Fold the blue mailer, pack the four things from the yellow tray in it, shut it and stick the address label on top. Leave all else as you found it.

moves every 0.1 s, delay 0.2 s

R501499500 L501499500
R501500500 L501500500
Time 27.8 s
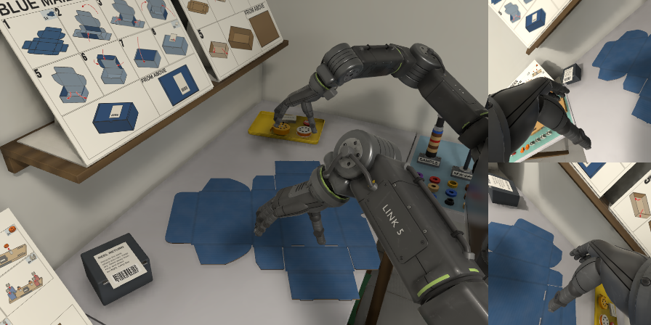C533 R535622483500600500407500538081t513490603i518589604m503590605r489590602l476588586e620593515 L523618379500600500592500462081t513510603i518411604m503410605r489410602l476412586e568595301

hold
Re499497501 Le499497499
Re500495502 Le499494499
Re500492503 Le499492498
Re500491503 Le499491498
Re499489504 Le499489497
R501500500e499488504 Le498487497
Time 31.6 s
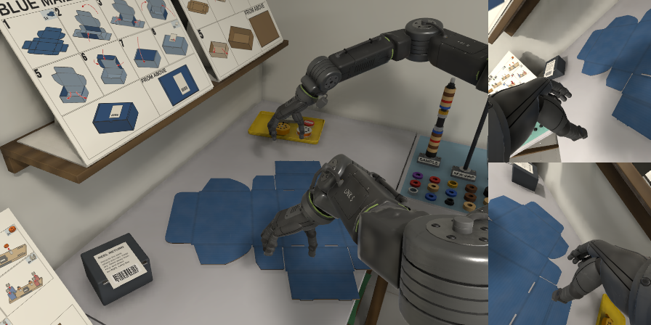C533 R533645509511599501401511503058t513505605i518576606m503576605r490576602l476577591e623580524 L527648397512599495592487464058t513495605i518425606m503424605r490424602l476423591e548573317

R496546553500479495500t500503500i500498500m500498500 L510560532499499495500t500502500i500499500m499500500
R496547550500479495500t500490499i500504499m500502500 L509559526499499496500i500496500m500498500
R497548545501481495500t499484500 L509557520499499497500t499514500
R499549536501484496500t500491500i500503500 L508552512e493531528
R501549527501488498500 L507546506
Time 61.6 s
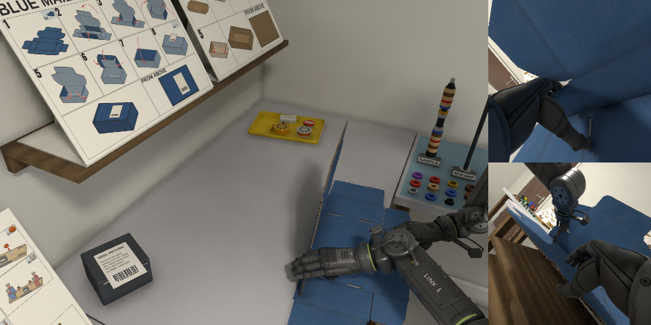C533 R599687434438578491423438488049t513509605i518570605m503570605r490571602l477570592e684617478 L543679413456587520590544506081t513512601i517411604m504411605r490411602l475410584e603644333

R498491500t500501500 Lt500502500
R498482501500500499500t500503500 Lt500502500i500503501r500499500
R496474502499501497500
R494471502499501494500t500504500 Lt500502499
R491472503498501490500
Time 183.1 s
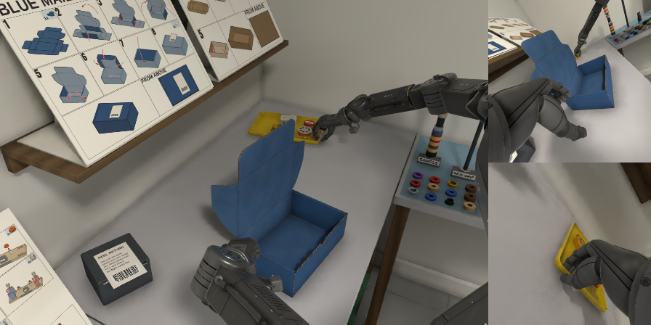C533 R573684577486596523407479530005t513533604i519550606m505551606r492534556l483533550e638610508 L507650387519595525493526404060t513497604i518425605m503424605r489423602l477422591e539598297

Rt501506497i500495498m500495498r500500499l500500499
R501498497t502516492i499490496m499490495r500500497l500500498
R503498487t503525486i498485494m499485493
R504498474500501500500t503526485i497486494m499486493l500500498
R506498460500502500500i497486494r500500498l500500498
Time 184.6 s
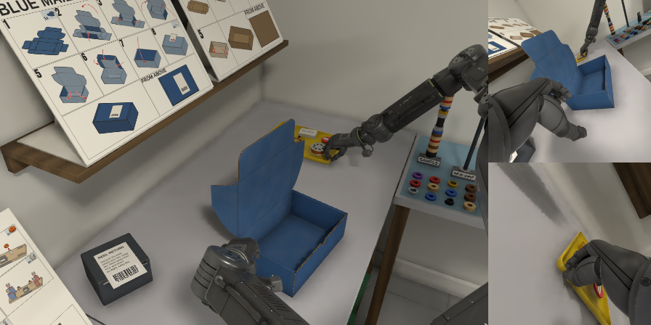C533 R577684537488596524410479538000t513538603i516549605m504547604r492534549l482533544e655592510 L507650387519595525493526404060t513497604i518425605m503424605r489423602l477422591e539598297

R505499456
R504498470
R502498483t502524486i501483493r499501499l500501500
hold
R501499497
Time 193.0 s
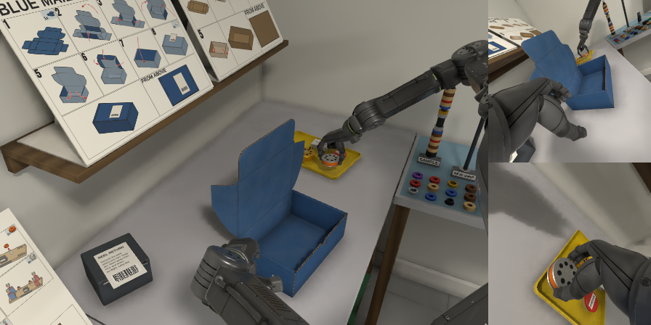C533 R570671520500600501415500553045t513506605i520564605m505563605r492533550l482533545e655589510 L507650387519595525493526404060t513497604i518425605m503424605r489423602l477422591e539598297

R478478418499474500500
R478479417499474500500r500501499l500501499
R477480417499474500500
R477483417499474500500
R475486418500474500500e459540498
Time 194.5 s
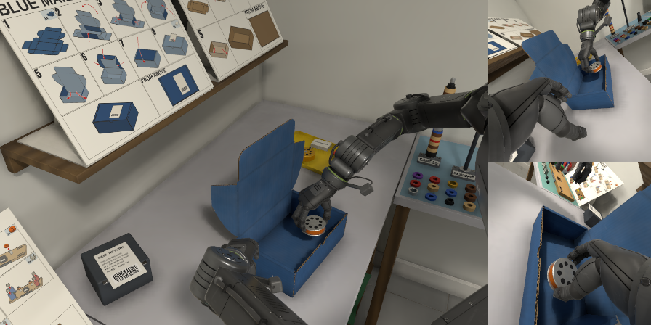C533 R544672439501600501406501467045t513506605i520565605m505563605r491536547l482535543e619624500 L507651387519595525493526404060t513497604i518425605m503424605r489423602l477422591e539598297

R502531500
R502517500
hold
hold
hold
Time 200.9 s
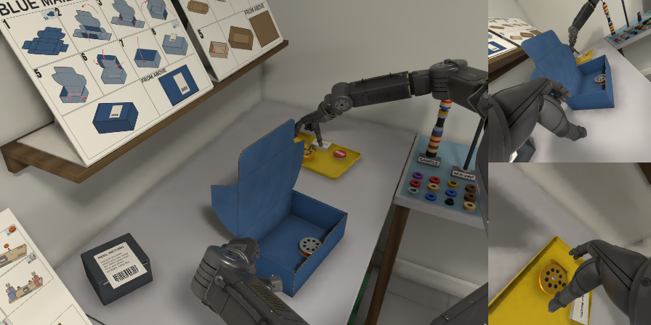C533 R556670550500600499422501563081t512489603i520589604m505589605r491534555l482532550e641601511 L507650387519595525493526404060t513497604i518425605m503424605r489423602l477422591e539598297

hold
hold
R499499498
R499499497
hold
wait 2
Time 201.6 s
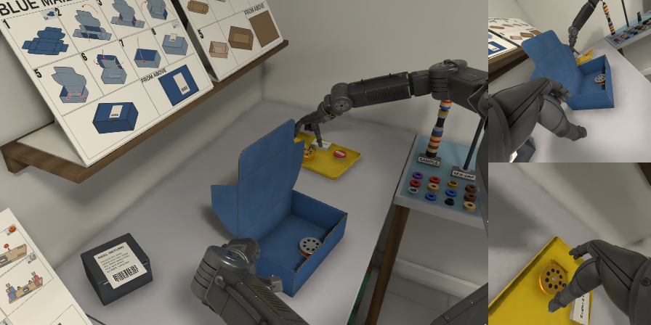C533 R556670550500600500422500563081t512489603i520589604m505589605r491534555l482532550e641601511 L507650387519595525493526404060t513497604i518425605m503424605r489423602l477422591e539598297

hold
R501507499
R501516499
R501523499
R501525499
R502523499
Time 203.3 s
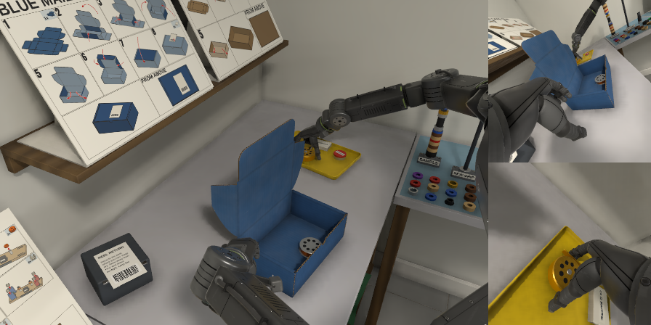C533 R556683550500600500422500563081t512489603i520589604m505589605r491534555l482532550e638607509 L507650387519595525493526404060t513497604i518425605m503424605r489423602l477422591e539598297

R500499499t500505500i500495500m500495500
Rt500506500i500495500m500495500
Rt500506500i500495500m500495500
Rt500506500i500495500m500495500
Rt500502500i500499500m500499500
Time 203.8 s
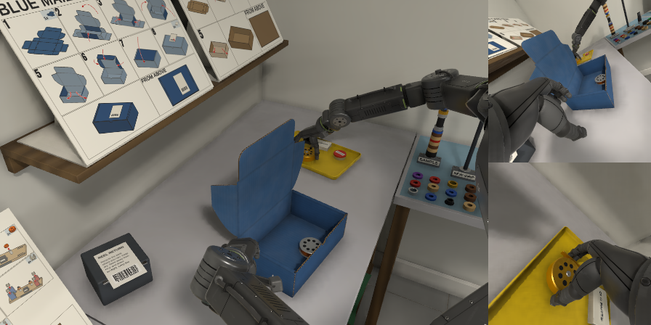C533 R556683550500600500422499563070t512498604i520581605m505581605r491534555l482532550e638608509 L507650387519595525493526404060t513497604i518425605m503424605r489423602l477422591e539598297

Rt500508501i499497500m500497500l501500499
Rt500514501i499494501m500495500r500500498l501500498
Rt501518501i499492501m500492500
Rr500500497l501500498
Rt501517500i500491501m500491500l501500498
Rr500500498
Rr500500498l500500498
hold
R501496497500499500500r500500498l500500498
R502483486500495500500
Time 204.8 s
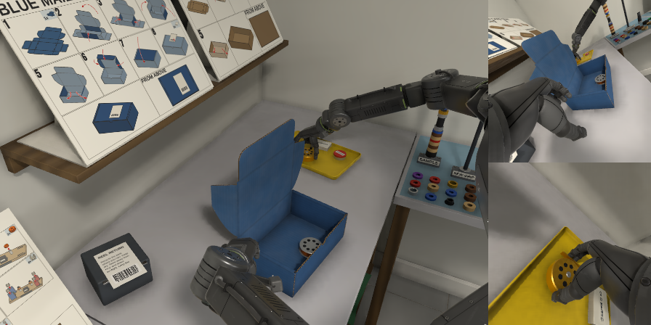C533 R556683550500600500422499563066t513501605i520579605m505580605r492533551l482533546e638608509 L507650387519595525493526404060t513497604i518425605m503424605r489423602l477422591e539598297

R503469471500491500500t500517500r500501498l500501498
R505462452500485500500
R506464437500479500500
R508471425500475500500
R508476417499472499500t501517500r500501499l500501499
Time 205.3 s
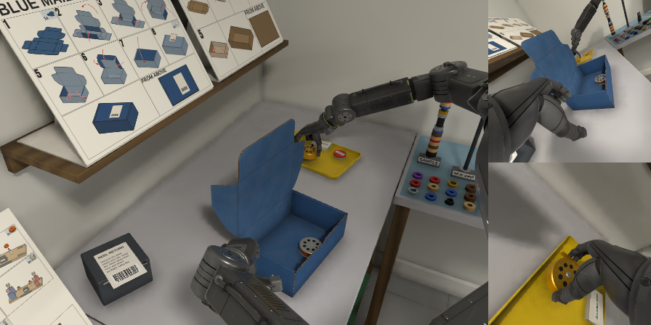C533 R556673539499600501415499552066t512501605i520579605m505580605r492534548l482534544e644600510 L507650387519595525493526404060t513497604i518425605m503424605r489423602l477422591e539598297

R509480413499471499500
R509481411499470499500
R509481410499470500500
R508482410499470500500r500501499l500501500
R505482413499471499500
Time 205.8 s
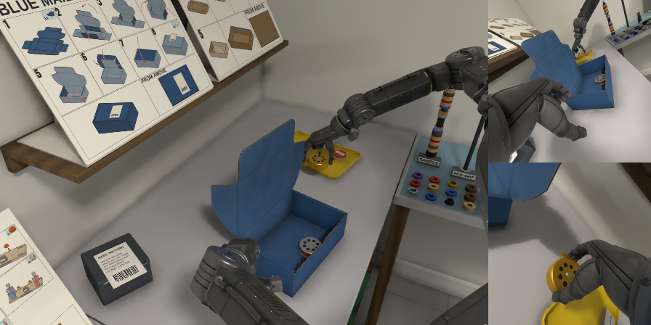C533 R559664503500600501401499513066t512501605i520579605m505580605r492535548l482535543e651592510 L507650387520595525493526404060t513497604i518425605m503424605r489423602l477422591e539598297

R499484415499472499500
R488486420499474499500
R477490426499477500500e459536499
R464496434499480500500
R456503443499483500500
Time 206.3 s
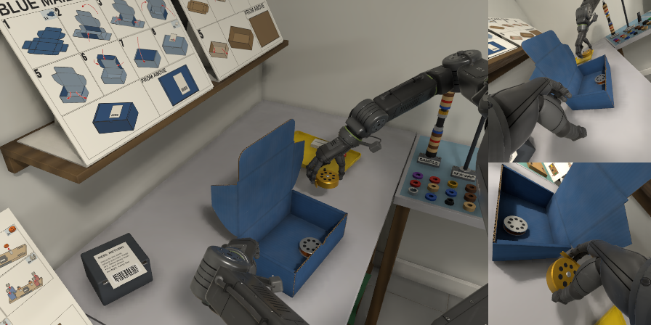C533 R557660474500600501402500481066t512501605i520579605m505580605r492536547l481535543e646598511 L507650387519595525493526404060t513497604i518425605m503424605r489423602l477422591e539598297

R455516454499487500500
R461529464500490500500
R472541475500494501500
R483549484500496501500
R491552492
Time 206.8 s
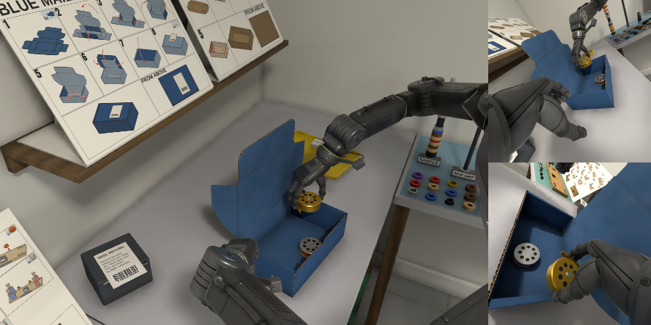C533 R541666457501600500407501464066t512501605i520579605m505580605r492536547l481535543e625615506 L507651387519595525493526404060t513497604i518425605m503424605r489423602l477422591e539598297

R497547496
R500532499
R502518500
hold
hold
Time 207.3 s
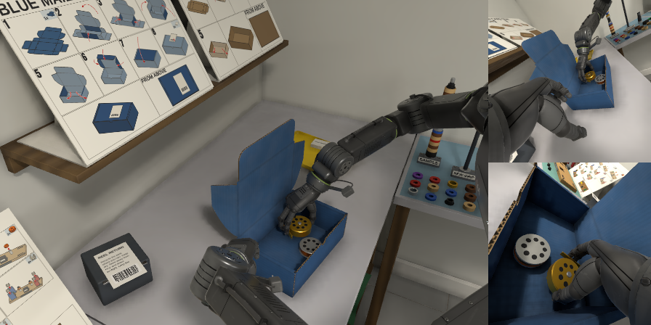C533 R539682455500600500407500462066t512501605i520579605m505580605r492536547l481535543e623623502 L507650387519595525493526404060t513497604i518425605m503424605r489423602l477422591e539598297

hold
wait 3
R501499501
hold
hold
hold
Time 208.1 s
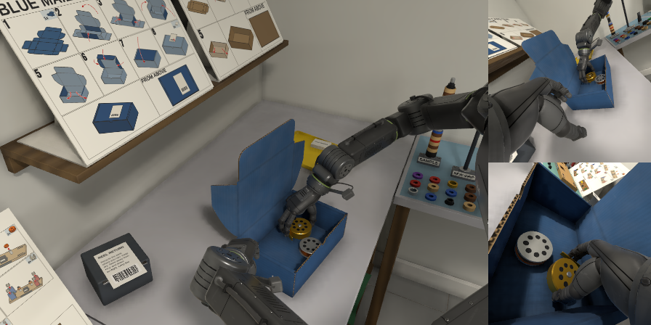C533 R539683455500600500407500462066t512501605i520579605m505580605r492536547l481535543e623623502 L507651387519595525493526404060t513497604i518425605m503424605r489423602l477422591e539599297

hold
R501500500t500509500i500496500m500496500
Rt500501500i500500501m500499500
Rt500499500i500501500m500501500
Rt500499500i500501500m500502500
Rt500498500i500502500m500502500
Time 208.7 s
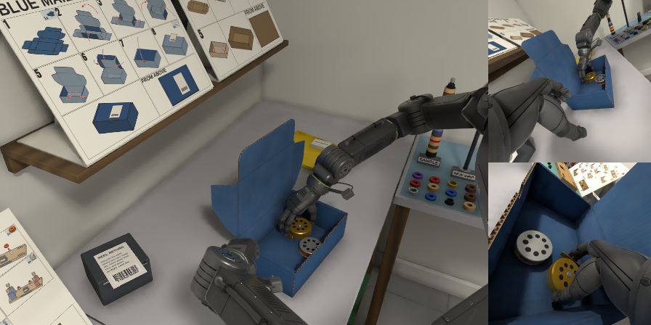C533 R539683455500600500407500462069t512499604i520580606m505581605r492536547l481535543e623623502 L507650387519595525493526404060t513497604i518425605m503424605r489423602l477422591e539599297

Rt500498500i500503500m500503500
Rt500492499i500508499m500508500r500500502l501498502
Rt500492499r500499503l500499502
Rr500498506l500499503
hold
Rr500500503l501498503
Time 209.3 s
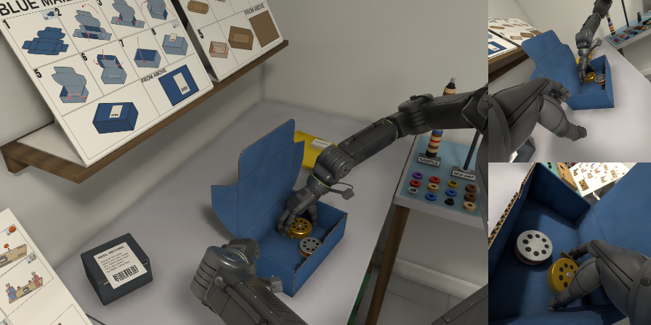C533 R539683455500600500407500462081t512490603i521589604m506589605r492534550l482534545e623623502 L507651387519595525493526404060t513497604i518425605m503424605r489423602l477422591e539599297

Rr500500502l501498503
Rr500500502
hold
Rt501499500r500500501l500500501
hold
R501485500
R501460500l500501501
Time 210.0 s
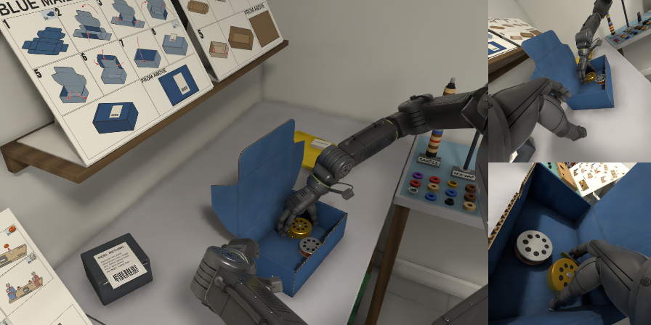C533 R539683455500600500407500462081t513490603i521589604m506590605r492534555l482532549e623623502 L507651387519595525493526404060t513497604i518425605m503424605r489423602l477422591e539599297

R506441503500502500500
R513435509500506500500t499500500e511468516
R524443517500511500500
R535455526500516500500
R544470536500521499500
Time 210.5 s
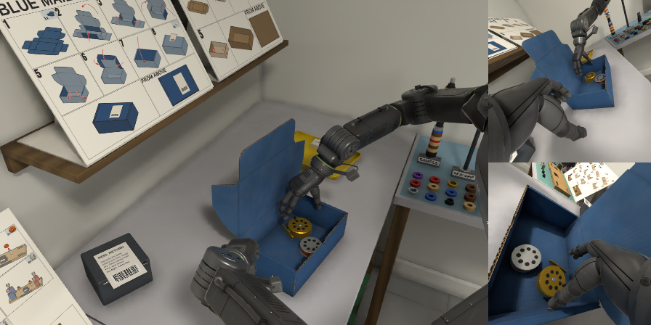C533 R542665457500600500406500467081t513490604i521589604m506590605r492534555l482533550e626614506 L507651387520595525493526404060t513497604i518425605m503424605r489423602l477422591e539599297

R550484547500525499500
R549494557500526499500
R543500565500525500500
R534504572500522500500
R525506578500520500500
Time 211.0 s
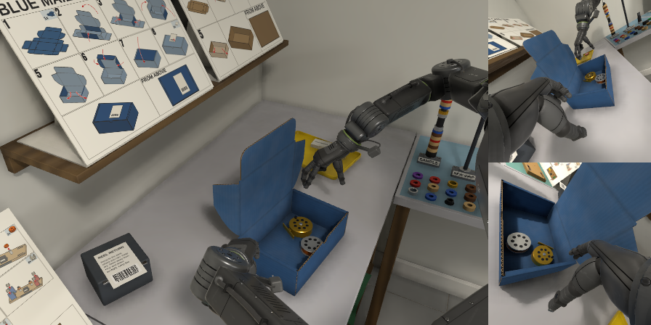C533 R559658475500600500400500498081t513490603i521589604m506590605r492534555l482533550e647597511 L507650387519595525493526404060t513497604i518425605m503424605r489423602l477422591e539599297

R518507582500518499500
R514508585501517499500
R512508586501516500500
R511508586501516500500
R511507586501516500500
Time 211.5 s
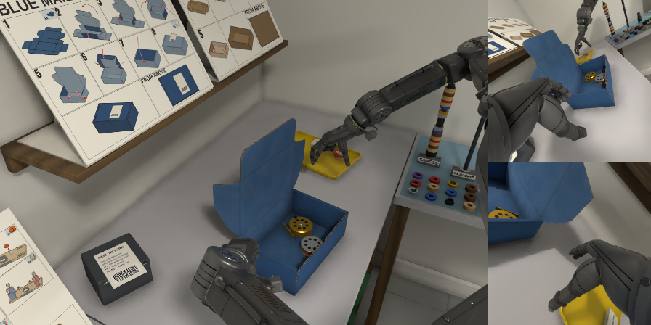C533 R567661510500600499403501524081t513490603i521589604m506590605r492534555l482533550e657585509 L507650387519595525493526404060t513497604i518425605m503424605r489423602l477422591e539599297

R511507586501516500500
R511508586501516500500
R510509586501516500500
R510510582501515500500
R509513575501514500500
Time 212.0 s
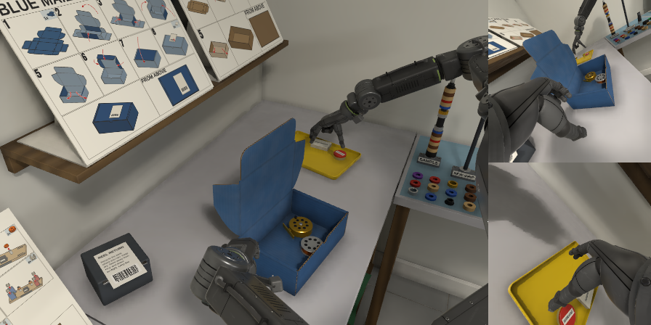C533 R570664541500600499409501542081t513490603i521589604m506590605r492534555l482533550e655588510 L507650387519595525493526404060t513497604i518425605m503424605r489423602l477422591e539599297

R508519563501511500500
R506526548501509500500
R505527531501506500500
R503519516
hold
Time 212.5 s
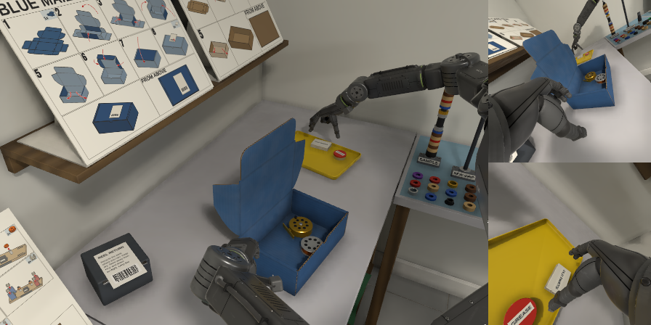C533 R573673566500600499417501556081t513490603i521589604m506590605r492534555l482533550e647599510 L507650387519595524493526404060t513497604i518425605m503424605r489423602l477422591e539599297

hold
R500501499501500500500
R500500498
hold
hold
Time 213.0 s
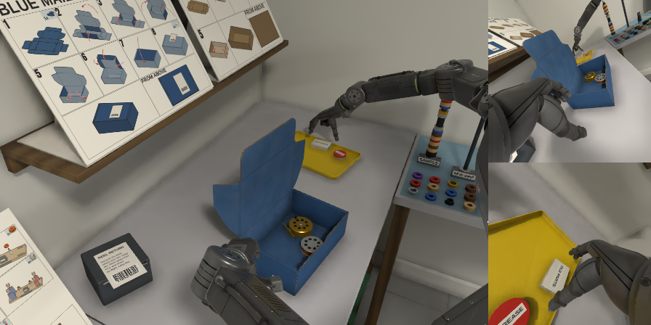C533 R573674567500600500418500557081t513490603i521589604m506590605r492534555l482533550e645601510 L507650387519595525493526404060t513497604i518425605m503424605r489423602l477422591e539599297

hold
R501508499t500505501i499493501m500495500e494503500
R501516498
R500519498i500494501m500495500
R500517498t500506500i500495500m500495500
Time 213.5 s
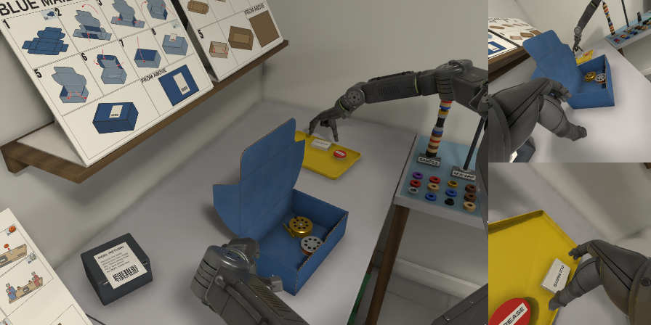C533 R573676567500600500417500557078t513494604i520583605m506586605r492534555l482533550e644602510 L507650387519595525493526404060t513497604i518425605m503424605r489423602l477422591e539598297

R501514499m500495500
R501512499t500505500i500496500m500495500
R501508499t500505500i500496500m500495500
Rt500506500i501500500m499500500
Rt500502500i500501500m500501500
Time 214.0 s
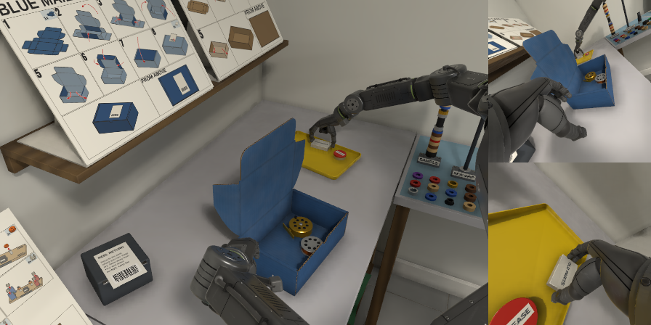C533 R573682566500600500417500556065t513501604i520578605m506579605r492534555l482533550e642605510 L507650387519595525493526404060t513497604i518425605m503424605r489423602l477422591e539598297

Rt500505500i500498500m500497500
R501499499t500511500i499493500m500493500r500500498l500500498
Rt501516500i499491501m500491500l501500498
Rr500500497
Rt501517499i500491500m500491499l501500498
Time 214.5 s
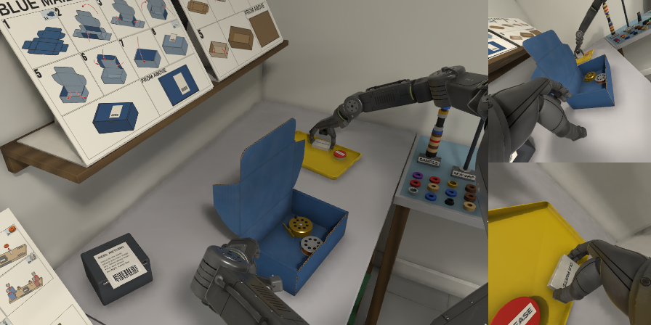C533 R573683566500600500417500556060t513504604i520576605m505577605r492534554l482533549e642606510 L507650387519595525493526404060t513497604i518425605m503424605r489423602l477422591e539598297

Rr500500498
Rr500500498l500500498
Rr500500498l500500498
hold
Ri499492500r500500498l500500498
hold
hold
R500498498r499501499l500501499
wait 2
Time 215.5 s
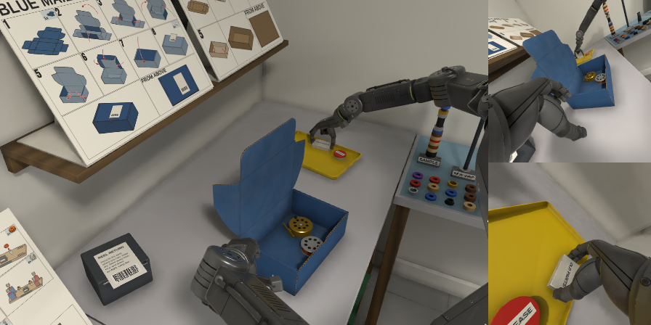C533 R573683566500600500417500556059t513505605i520576605m505577605r492534549l482533544e642606510 L507650387519595525493526404060t513497604i518425605m503424605r489423602l477422591e539598297

hold
R499484487500496500500r500501499l500501499
R498470473500492500500
R496463455500487500500
R495465440500483500500
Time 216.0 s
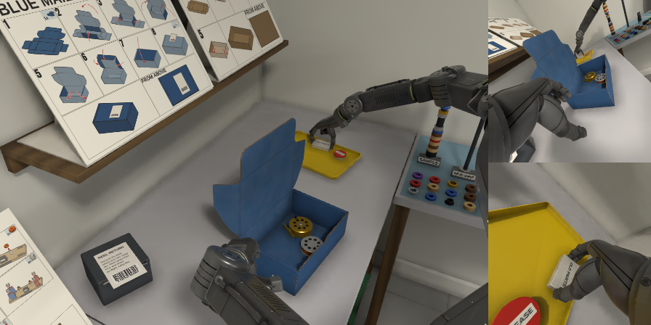C533 R572681565500600500417500555059t513505605i520576605m505577605r491535548l482535543e644602510 L507651387519595524493526404060t513497604i518425605m503424605r489423602l477422591e539598297

R493472428500480500500
R492477421499478500500
R491481417499477500500
R492482416499476500500
R492483415499476500500
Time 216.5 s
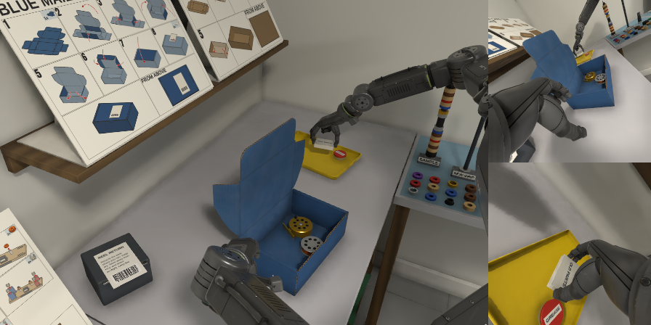C533 R570670541500600501406500534059t513505605i520576605m505577605r491535547l482535543e654590510 L507650387519595525493526404060t513497604i518425605m503424605r489423602l477422591e539598297

R492483415499476500500
R491483415499476500500
R490483415499477500500
R488484416499478500500
R486486417499480500500
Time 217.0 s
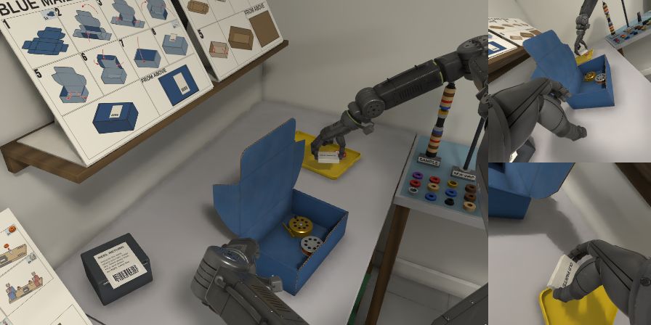C533 R566663509500600501400500503059t513505605i520576605m505577605r491535547l482535543e656586510 L507650387519595525493526404060t513497604i518425605m503424605r489423602l477422591e539598297

R481489419499482500500
R476491420499485500500
R471494422499489500500e456549500
R467496423499492501500e446554495
R464497424499493501500e438555489
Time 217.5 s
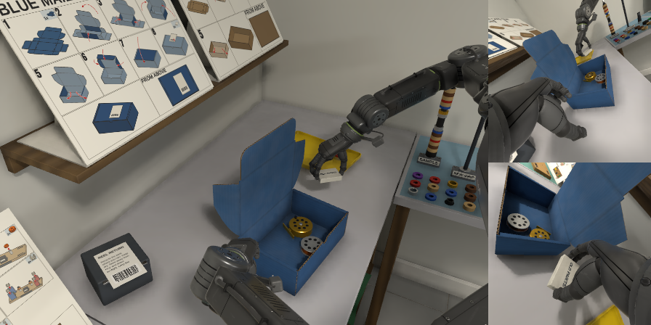C533 R559659478501600501402501479059t513505605i520576605m505577605r491535547l482535543e647598511 L507650387519595525493526404060t513497604i518425605m503424605r489423602l477422591e539598297

R462498424500494501500e432555482
R461498425500494501500e428551474
R462499425500495501500e427545467
R464504430500495501500
R468511436500496501500t500516499i500492500r500501500
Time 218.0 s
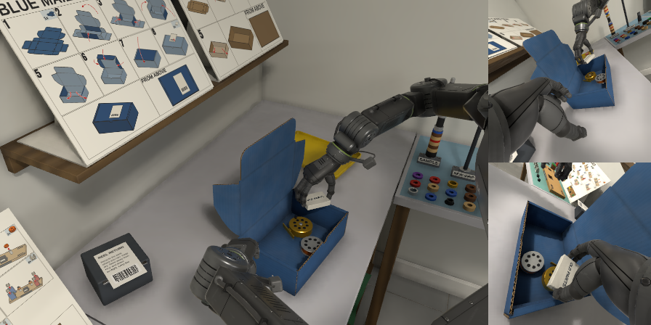C533 R545659449500600500405500470059t513505605i520576605m505577605r491535547l482535543e621618504 L507650387519595525493526404060t513497604i518425605m503424605r489423602l477422591e539599297

R474523447500496501500
R480534458
R487544472
R493551483
R497550493
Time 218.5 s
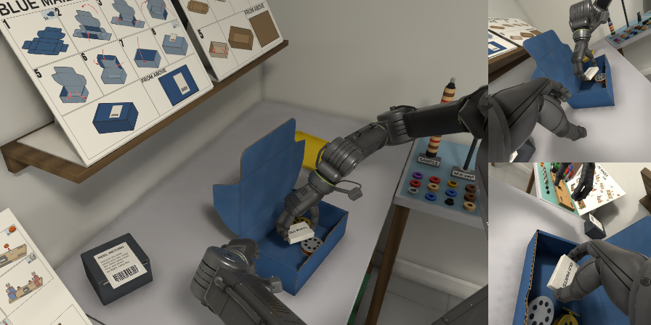C533 R533668425500600500406500465059t512504604i520576605m505577605r492536547l482535543e605630490 L507651387519595525493526404060t513497604i518425605m503424605r489423602l477422591e539599297

R500545498
R501531501
R502517501500499500500
hold
hold
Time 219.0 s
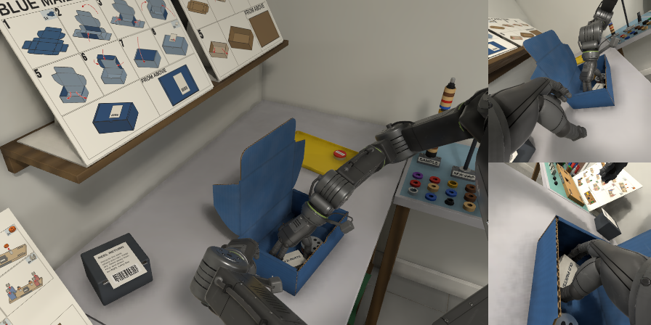C533 R531683423500600500406500465059t512504604i520576605m505577605r492536547l482535543e606637486 L507650387519595525493526404060t513497604i518425605m503424605r489423602l477422591e539599297

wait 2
Rt500508500i500496500m500496500
Rt499500500i500499500m500499500
Rt500499500i500501500m500501500
Rt500499500i500502500m500502500
Rt500498500i500502500m500502500
Rt500498500i500503500m500503500
Rt500494500i500505500m500505500r500500501l500499503
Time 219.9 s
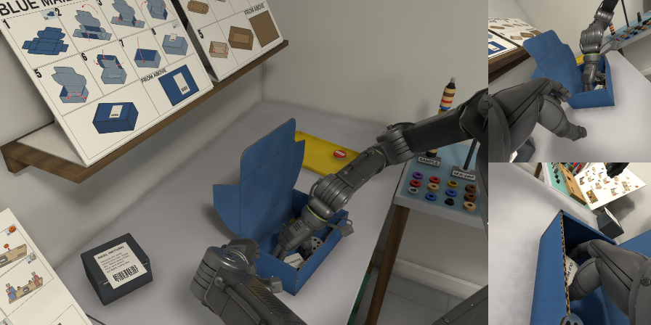C533 R532684424500600500407500464066t512501604i521579605m506580605r492536547l482535543e606637486 L507651387519595525493526404060t513497604i518425605m503424605r489423602l477422591e539599297

Ri500504500m500502500r500497503
Rr500498505l500498505
Ri499500500r500499503l500499503
Rr500500502l500500503
Rr500500502l501500501
R501486500l501500501
R501462501500501500500r500500502l501500501
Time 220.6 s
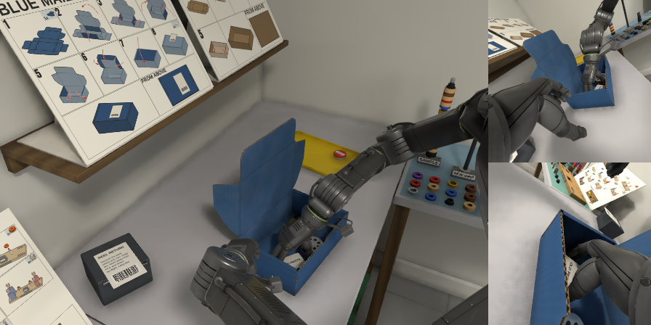C533 R532684424500600500407500464074t512496604i520583605m506582605r492534552l482533548e607637486 L507651387519595525493526404060t513497604i518425605m503424605r489423602l477422591e539599297

R504444507r500500502l500500501e493478515
R509440516500502500500l500500501e499473522
R516449530500503500500
R523462542500504500500
R528474555500505500500
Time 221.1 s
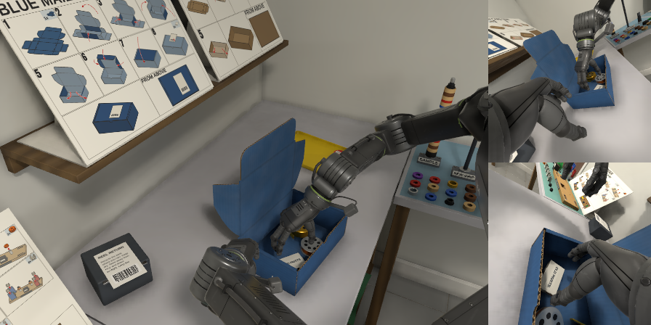C533 R533667427499600500406500466074t512496604i520583605m506582605r492534555l482533550e606629491 L507651387520595525493527404060t513497604i518425605m503424605r489423602l477422591e539599297

R534486565500506499500
R537494572500506499500
R539498576500507499500
R539499577500508500500
R539500577500510500500
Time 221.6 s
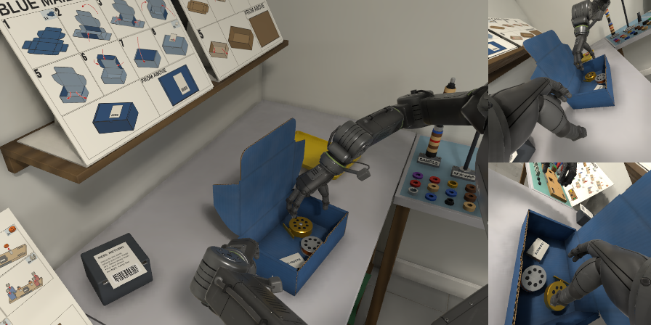C533 R545660452500600500404500473074t512496604i520583605m506582605r492534555l482533550e627616506 L507650387520595525493527404060t513497604i518425605m503424605r489423602l477422591e539599297

R538501577500513500500
R536502577500516500500
R535504578501521499500
R534505578501525499500
R534506579501528499500
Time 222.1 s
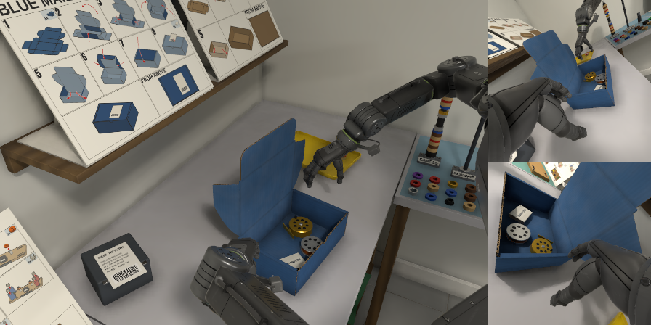C533 R560661482499600500400499491074t512496604i520583605m506582605r492534555l482533550e650595511 L507650387519595525493526404060t513497604i518425605m503424605r489423602l477422591e539599297

R533507578500530500500
R533507578500531500500
R533508578500532500500
R533508578501532500500
R532508578501532500500
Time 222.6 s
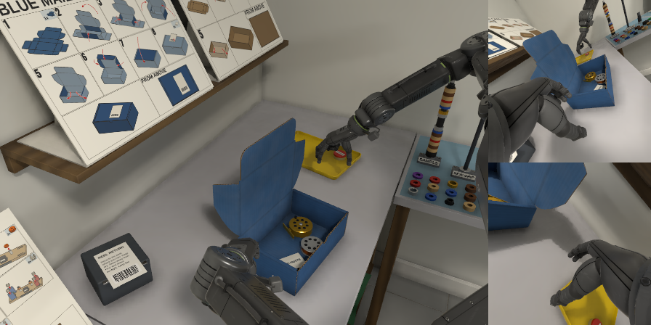C533 R572664513500600499405500530074t512496604i520583605m506582605r492534555l482533550e659581509 L507650387519595525493526404060t513497604i518425605m503424605r489423602l477422591e539599297

R531510574501530500500
R528512569501528500500
R524518557501524500500
R519526544501519499500
R512526528501512499500
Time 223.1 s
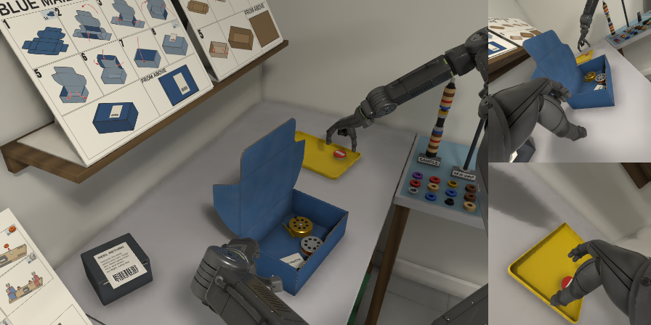C533 R583669541499600499424500565074t512496604i520583605m506582605r492534555l482533550e660580508 L507650387519595525493526404060t513497604i518425605m503424605r489423602l477422591e539599297

R507519515501507499500
hold
hold
hold
hold
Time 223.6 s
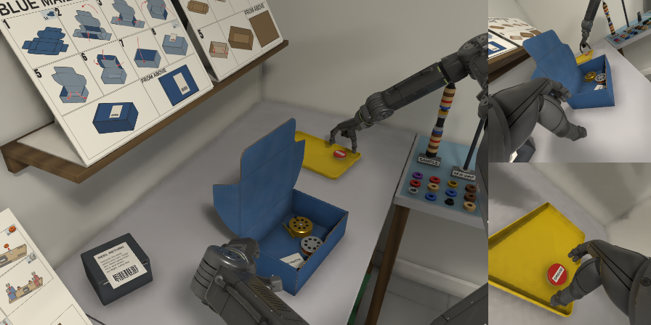C533 R587675549500600500431500573074t512496604i520583605m506582605r492534555l482533550e657585509 L507650387519595525493526404060t513497604i518425605m503424605r489423602l477422591e539599297

hold
R499506498t500503500i500496500m500497500
R498513497500499501500t500505500i500494500m500495500
R498516497t500505500i500494500m500495500
R499515498t500505500i500494500m500495500
R500514498500500500500t500505500i500494500m500495500
